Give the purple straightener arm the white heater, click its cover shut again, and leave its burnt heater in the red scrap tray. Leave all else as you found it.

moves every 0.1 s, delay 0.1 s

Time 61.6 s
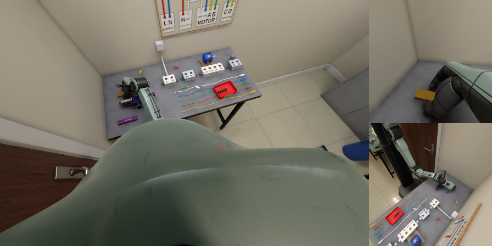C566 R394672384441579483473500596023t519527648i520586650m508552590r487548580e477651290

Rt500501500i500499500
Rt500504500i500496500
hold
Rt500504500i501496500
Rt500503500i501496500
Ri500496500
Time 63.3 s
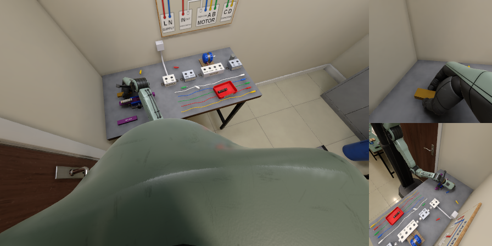C566 R394673384441579483473500596012t520533648i521576650m508552584r487549574e477651290

R500500500t500509498i501492498m500500496r500501497
R500497500t500510498i501491498m500500496r500501497
R500492500t500509498i501492498m500500497r500501497
R500484500t501505499i501495499m500501498r500501498
R500477500m500502499r500502499
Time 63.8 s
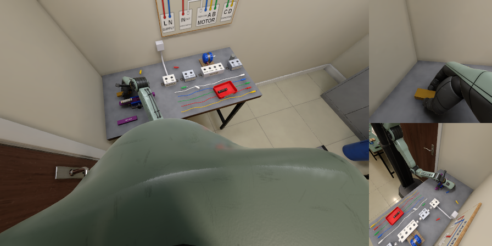C566 R394670384441579483473500596011t519534648i521576650m508552578r487550570e477651291

R500471500r500501500
R500470499m500501501
R504473493500500499500
R509477485t501506499i501493498
R516485475500499498500i501494498
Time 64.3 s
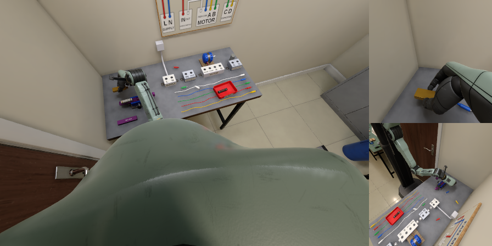C566 R396654380441579484473500596012t520534649i521577650m508554578r487551569e476650292

R520494467500499497500t501507499i501493498m500500499
R520499468501500497500t501509498i501492498m500500498r500500499
R518502472500500497500t501510497i501491497
R513507479500499498500t501511497i501489497r500501499
R508511486t501512497i501488497
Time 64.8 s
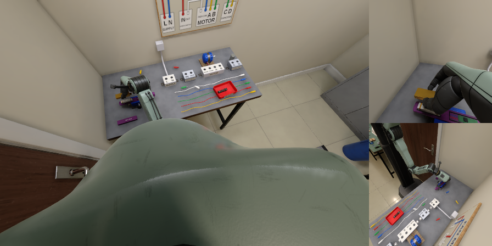C566 R406654365445582485473500596012t520534648i521576650m508554576r487551568e482656281

R504511492t501510498i501490498r499501499
R502509497t501506499i501494499m500501499
Rt501504499i501495499m500500501r500499500
R500502500r500499501
Rt500505499m500499502r500499502
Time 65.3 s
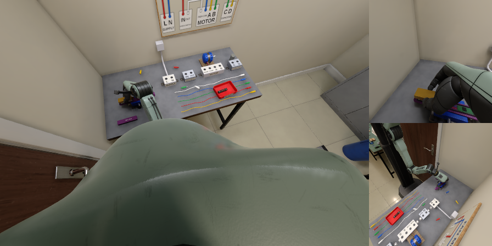C566 R408658363445582485473500596013t520533649i521577650m508554577r486551568e483657277

R500500500
hold
hold
hold
R500503499501500499500
R500505499502499499500
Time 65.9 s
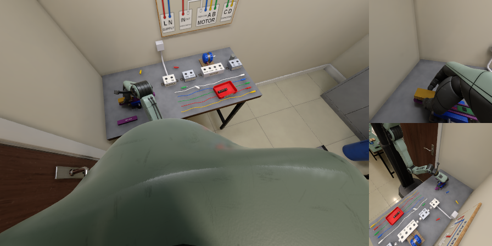C566 R408658363446582485473500596012t520534649i521577650m508553578r486551569e483657277

R500506499
R500505499501500500500
R500504499
R500503500
R500502502
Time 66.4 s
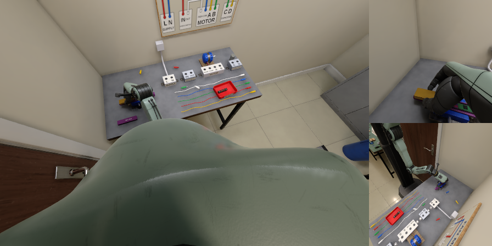C566 R408661363446583486472498596012t520534649i521577650m508553578r486551569e484658275

R500501503
R502502502499500501500
R503502501499500503500
R503503500499500504500
R502503500499500504500t501506499m500500501
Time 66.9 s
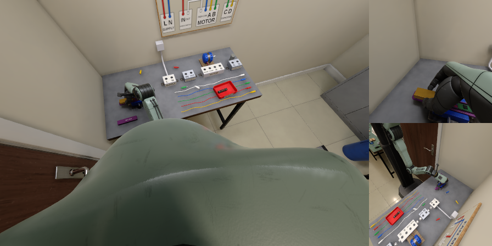C566 R408662364444581485472498596012t521534649i521577650m508553578r486551569e485658275

Rt500505499
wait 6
Rt500503499i500498499
Rt500499500i500499500
Ri500501500
Ri500501500
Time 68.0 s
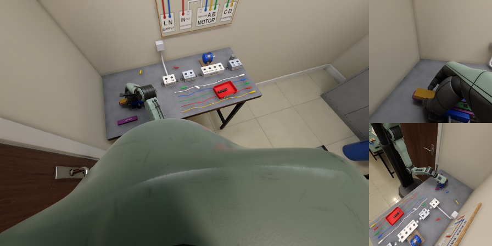C566 R408662364442580485472498596014t521532649i521577650m508553579r486551569e486658274

Rt500499500i500501500
Rt500499500i500502500
Rt500495500i499505500
Rt500494500i499508500m500500502r500498505
Rt499495500r501498507
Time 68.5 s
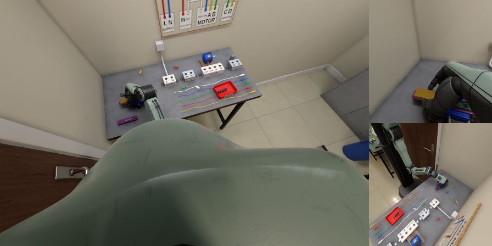C566 R409662364442580485472498596021t520528649i520582650m508553579r486550570e486658274

Rt499499500m500499509r501498508
Rm500499509
Rr500500503
R500498500r500500502
R500494500
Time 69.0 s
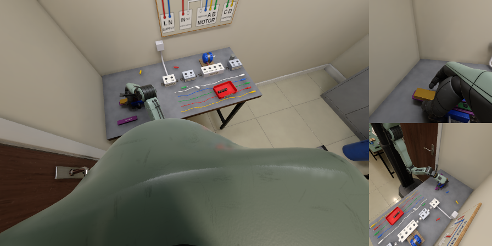C566 R409662364442580485472498596023t520527649i520586650m508552589r487548579e486658274

R501488497
R502482493
R504486484500500499500
R508499473500500497500
R511511464500500496500
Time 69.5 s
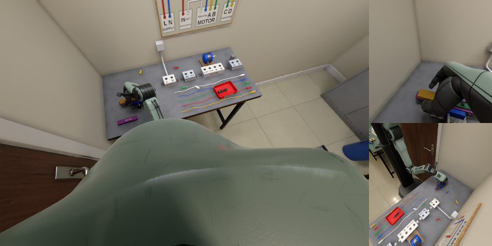C566 R410656358443580485472498596023t520527649i520586650m508552589r487548580e486658274

R512515459500500496500
R511514461500500496500
R509512468499500497500
R507509477499500498500
R504506486500500498500
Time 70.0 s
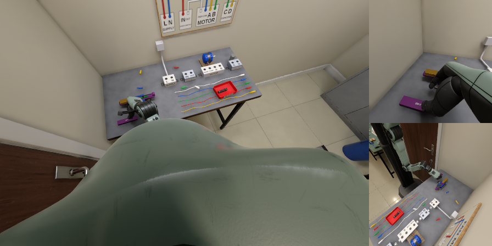C566 R416663339448584486473500596023t520527649i520586650m508552589r487548580e494661256

R502503493
R501501497
hold
hold
hold
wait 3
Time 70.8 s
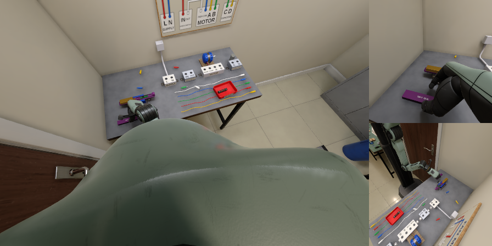C566 R417664336449585486473500596023t520527649i520586650m508552589r487548580e496661251

R497502500500499500500
R494504499
R490508497500499500500
R487511496500498500500
R488513496
R491512497
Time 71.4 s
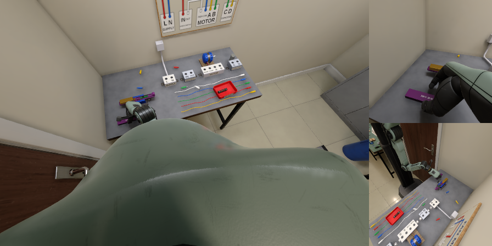C566 R412668334450585484470500596023t520527649i520586650m508552589r487548580e496661251

R494510498
R497507499
R499504499
hold
R499501500t500502500i500497500
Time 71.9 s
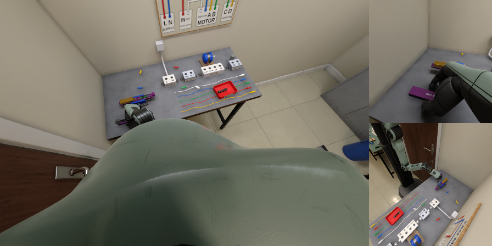C566 R410672334450585484470500596023t520527649i520586650m508552589r487548580e497661250

Rt499505500i500494500
Ri500494500
Rt499505500i500493500
Rt500505500i501493500
Rt499505500i501493500
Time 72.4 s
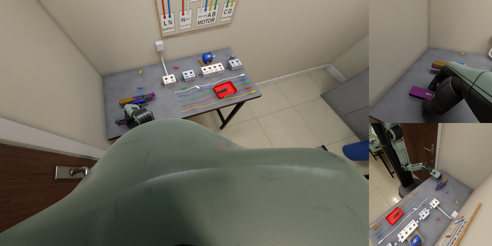C566 R410672334450585484470500596016t520531649i520579651m508552589r487548580e496661251

Rt499506500i501493500
Rt499504499i500496499
Rt500509497i501492497m500500498r500500498
Rt500514496i502488496m500500496r500500496
Rt500515496i502487496
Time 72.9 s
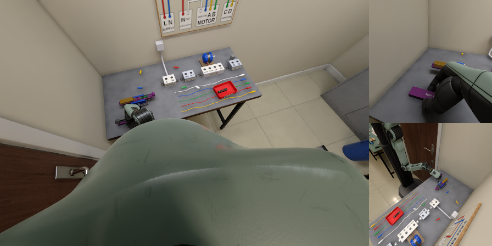C566 R410672334450585484471500596012t521532649i521575650m508552587r487548578e496661250

Rm500500496r500500496
Rm500500496r500500497
Rm500500496r500500497
Rm500500496r500500497
R500500500
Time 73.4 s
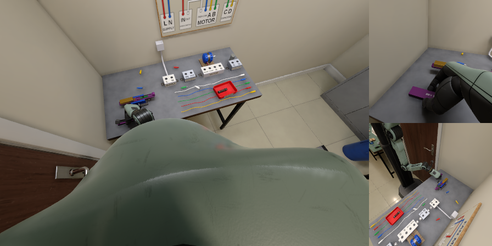C566 R410672334450585484471500596012t521533649i521575650m509552582r487548573e496661250

R500496500m500500496r500501497
R500491500t500512497i502489497r500501497
R500482501t501508498i501493498m500501497
R500474501t501507499i501494499r499502499
R500469501m500501500
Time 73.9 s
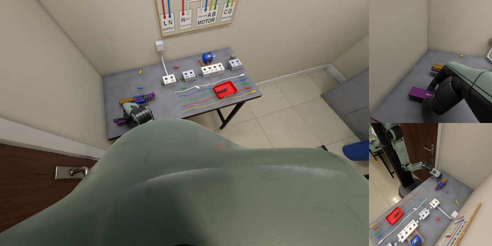C566 R410665334450585485471500596012t520533649i521575650m509553577r487550569e494661253

R502469503m500500501
R507474512i501492498r500500501
R513481522500500499500t501506499
R519490533i501493498
R523497540500500499500m500500501
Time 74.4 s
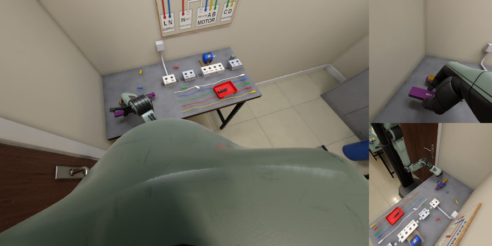C566 R414653341450585485471500596012t520533649i521575651m509553577r486551569e490660262

R525499544500501498500t501508498i501493498
R525500544t501509498i501492498r500500499
R523500540501501498500t501510497i501490497m500501499
R520500535t501511498i501489497r500501498
R516503527t502512497i502487496m500501498
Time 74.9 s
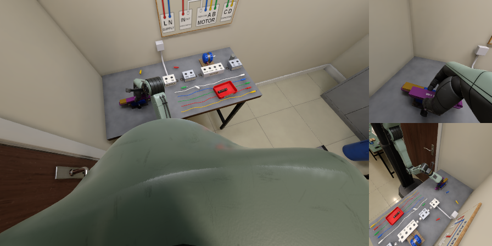C566 R427653364452587485472501596012t520533649i521575650m509554578r486551569e488657277

R511507519501501499500t502514497i502486496
R506509510
R502509503i502487496
Rt501512497i502489497
Rt501508498i501493498
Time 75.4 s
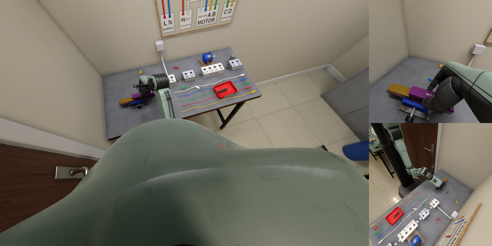C566 R432657371453587486472501596012t521533649i521575650m509554576r486552568e489656282

R500500500t501506499i501494499m500500501r500500501
Rr500499501
Ri501493498m499499502r500499502
hold
hold
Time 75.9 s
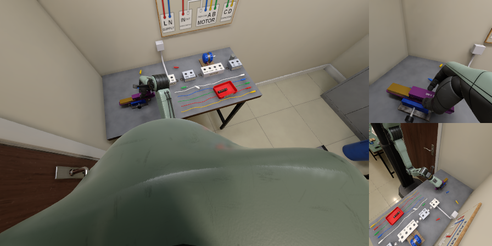C566 R432657371453587486472500596013t521533649i521575650m508554577r486551569e489656281

R500503499501499500500
R501506498502499500500
R501507499
R500506500
R500506500
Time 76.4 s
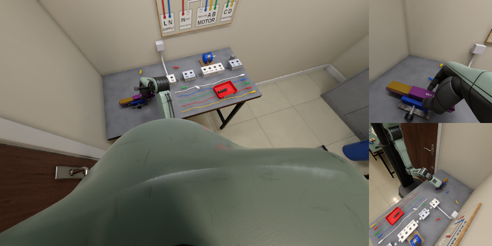C566 R432659371453587487472498596013t521533649i521575650m508553578r486551570e489657279

R500504500
R500502501
R500501502
R500501501500500502500
R501502500499500503500
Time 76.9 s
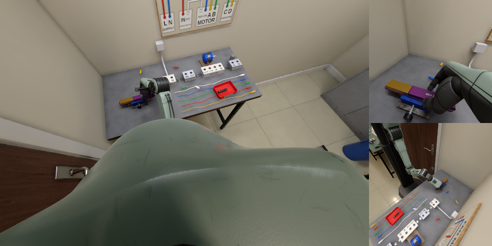C566 R432661371452587487472498596013t521532649i521575650m508553578r486551570e490657278

R501502499499500503500
R501501500
R501501500500500501500
R500500500m500500501
hold
